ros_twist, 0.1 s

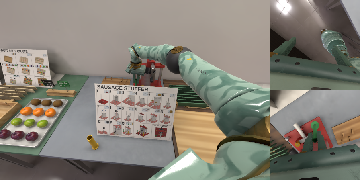R 616 -335 155, -2 0 -100, 74 67 -2, 14. L 301 443 342, 1 0 -100, 0 -100 0, 110. Base. Camera 116 -41 626, 63 -36 -69, -49 -87 0

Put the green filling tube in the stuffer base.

right_twist: {linear: {x: 0.017, y: 0.007, z: -0.044}, angular: {x: -0.04, y: -0.07, z: 0.00}}
right_gripper: {position: 0.000}
left_twist: {linear: {x: 0.000, y: 0.000, z: 0.000}, angular: {x: 0.00, y: 0.00, z: 0.00}}
left_gripper: {position: 0.110}
cmd_vel: {linear: {x: 0.000, y: 0.000}, angular: {z: 0.00}}
